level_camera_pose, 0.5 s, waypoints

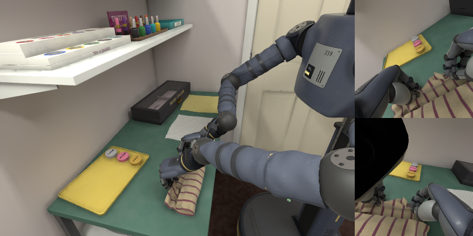R 1 516 562, -32 88 -35, -86 -11 51, 0, tips 13 50 122, 21 59 125, 5 59 124, -12 55 122, -28 57 110. L -44 522 472, -3 99 14, 96 7 -28, 0, tips 16 -39 125, 26 -48 125, 4 -47 125, -13 -47 122, -28 -49 110. Base. Camera 1021, -3 50 87, 100 6 0
R500629390468588465414489551000t500500500i500500500m500500500r500500500l500500500 L489630368497599514596507472000t500500500i500500500m500500500r500500500l500500500 B500500500

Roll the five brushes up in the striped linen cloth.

R502629390466587465413485548000t506524486i499484494m500493497r500501500 L492628367470592525591535479000t501476490i494512495m501505497l500499500 B500500501
